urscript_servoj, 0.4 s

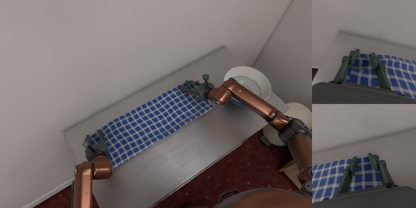R joints 31 47 -20 85 -143 42 21, 771 -325 23, 82 9 -57, 9 -100 -3, 50. L joints 35 43 -26 89 -153 48 31, 772 250 24, 82 -9 -57, -10 -99 2, 50. Torso joints 367. Camera 269 210 1088, 40 -27 -88, -54 -84 1
servoj([0.5408, 0.8261, -0.3571, 1.4823, -2.4951, 0.7401, 0.3622]) # right
rq_move(163) # right
servoj([0.6134, 0.7512, -0.4486, 1.5484, -2.6640, 0.8385, 0.5360]) # left
rq_move(164) # left
set_torso([0.367])

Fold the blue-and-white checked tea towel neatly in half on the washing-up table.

servoj([0.5416, 0.8571, -0.3373, 1.5503, -2.4948, 0.8031, 0.3839]) # right
rq_move(132) # right
servoj([0.6240, 0.7880, -0.4403, 1.6097, -2.6396, 0.8983, 0.5499]) # left
rq_move(132) # left
